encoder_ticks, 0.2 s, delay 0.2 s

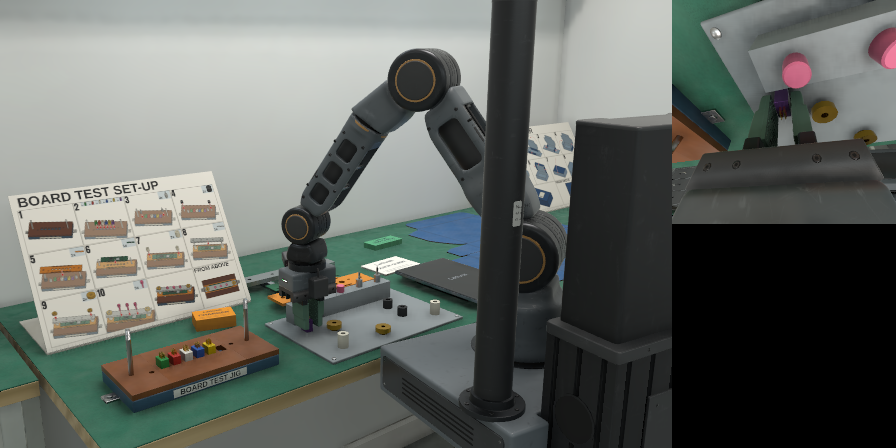R joints -35 27 118 0 34 29, 382 227 831, 0 0 -100, 11 -99 0, 19. Torso joints 452. Base. Camera -693 756 1322, 85 -47 -25, -48 -88 -1
1649,2359,3396,2050,2440,2376,19,452,0,0,2048

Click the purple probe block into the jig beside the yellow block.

1649,2333,3396,2050,2466,2370,28,452,0,0,2048
